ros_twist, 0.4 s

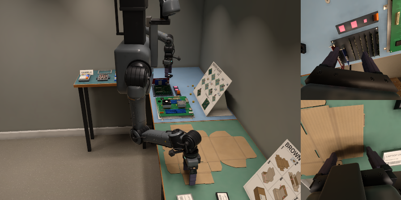R 313 -448 24, 0 0 -100, 24 -97 0, 94. L 166 620 149, 0 1 -100, -30 -95 -1, 70. Base. Camera 234 -1394 897, -10 89 -45, 99 10 -1

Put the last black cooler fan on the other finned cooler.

right_twist: {linear: {x: 0.000, y: 0.000, z: 0.000}, angular: {x: 0.00, y: 0.00, z: 0.00}}
right_gripper: {position: 0.094}
left_twist: {linear: {x: -0.004, y: 0.213, z: -0.051}, angular: {x: 0.12, y: -0.12, z: 1.04}}
left_gripper: {position: 0.073}
cmd_vel: {linear: {x: 0.000, y: 0.000}, angular: {z: 0.000}}
